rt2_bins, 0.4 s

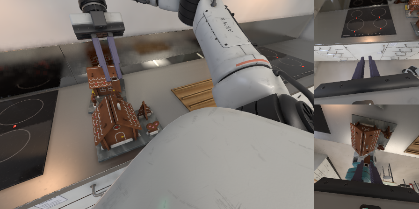R 413 -286 258, -47 30 -83, -51 -86 -3, 22. L 394 411 245, 56 -26 -79, -43 -90 -1, 17. Base. Head -57 42. Camera 116 -69 458, 40 -62 -67, -84 -55 0

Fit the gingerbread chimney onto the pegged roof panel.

0 131 132 105 127 135 124 214 128 128 128 128 128 128 221 128 128 128 128 128
